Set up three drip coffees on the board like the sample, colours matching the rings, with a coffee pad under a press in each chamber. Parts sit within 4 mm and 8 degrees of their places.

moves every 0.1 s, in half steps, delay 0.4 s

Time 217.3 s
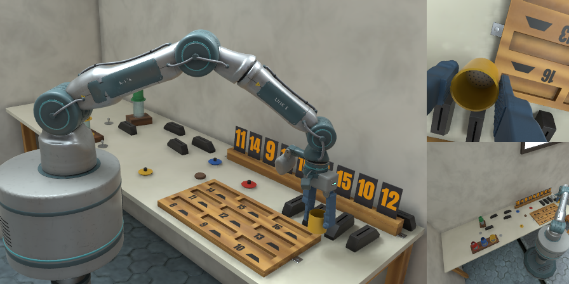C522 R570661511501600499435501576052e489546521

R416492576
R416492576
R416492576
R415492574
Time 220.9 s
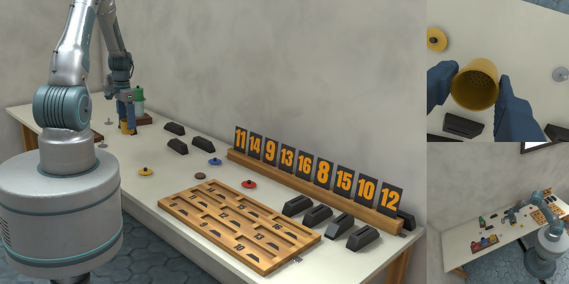C522 R413649656501600499436501577052e405512594

R418492572
R418492572
R418492572
R419492573
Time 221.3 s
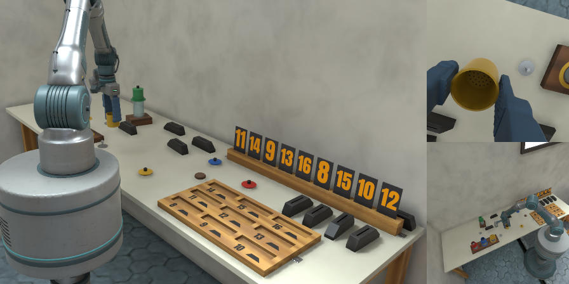C522 R396648672501600499436501577052e397519602

R419492573
R419492570
R428494562
R441498550
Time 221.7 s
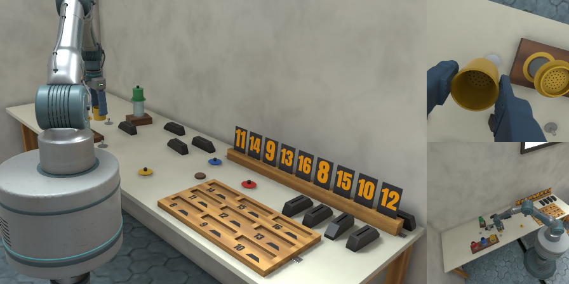C522 R378647688501600499436501576052e388529610

R463506531
R483512514
R495508503
hold
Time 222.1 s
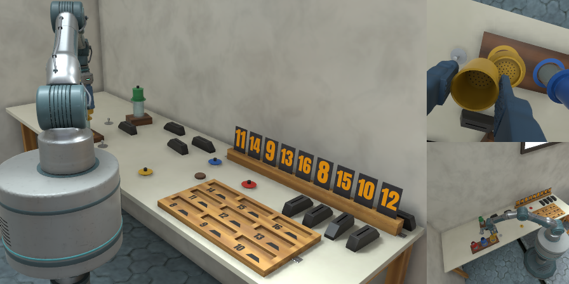C522 R361646704501600499436501576052e379543618

hold
R498498496
hold
hold
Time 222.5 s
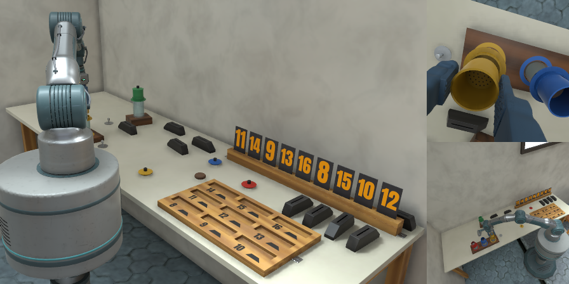C522 R356648709500600500436500577052e377550621

R501496496
R502496494
hold
R501498496
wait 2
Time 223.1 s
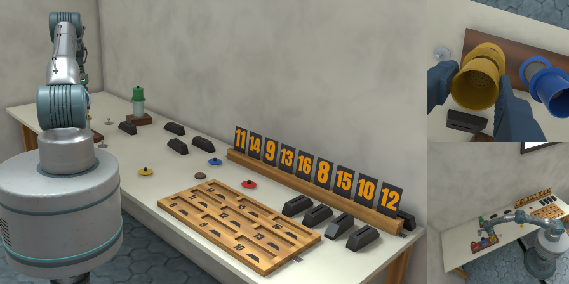C522 R356648709500600500436500576052e376550621

R498504499
R497514500
R497518500
R498516499
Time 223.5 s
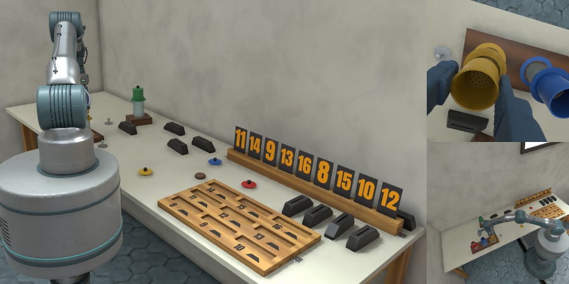C522 R356649708500600500436500576052e377550621

R500510497
R500510497
R500506497
R498504499
